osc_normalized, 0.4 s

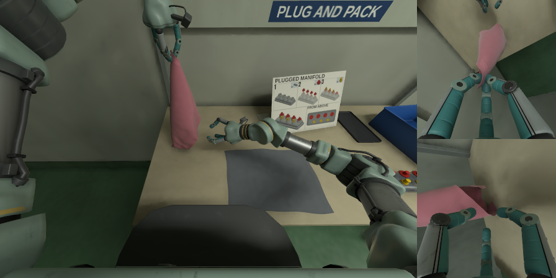R 568 -22 122, 44 74 -50, -65 -13 -75, 44, tips 0 -30 146, 26 15 147, -26 15 146. L 627 127 425, 19 1 -98, -98 7 -19, 0, tips 0 3 148, 8 -7 148, -7 -4 148. Base. Head 0 48. Camera 105 -1 602, 67 0 -75, 0 -100 0

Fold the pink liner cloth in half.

[0.248, 0.123, -0.113, 0.184, -0.201, 0.181, 0.37, 0.000, 0.000, 0.000, 0.000, 0.000, 0.000, 0.000, 0.000, 0.000, 0.002, 0.000, -0.001, 0.000, 0.000, 0.000, 0.82, 0.000, 0.000, 0.000, 0.000, 0.000, 0.000, 0.000, 0.000, 0.000, 0.000, 0.000, 0.000, 0.000, 0.000]
